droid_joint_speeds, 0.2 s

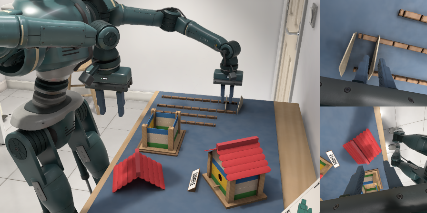R joints 131 56 -125 126 -69 74 -39, 354 -208 1083, -2 9 -100, -99 -17 0, 40. L joints 74 52 -89 71 -96 76 -61, 530 382 891, 0 0 -100, -99 -17 0, 20. Torso joints 457. Base. Camera 813 -945 1513, -36 82 -44, 92 39 -1

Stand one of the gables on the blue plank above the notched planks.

[0.00, 0.00, 0.00, 0.00, 0.00, 0.00, 0.00, 0.63, 0.00, 0.00, 0.00, 0.00, 0.00, 0.00, 0.00, 1.00, 0.000, 0.000, 0.000, 0.00]
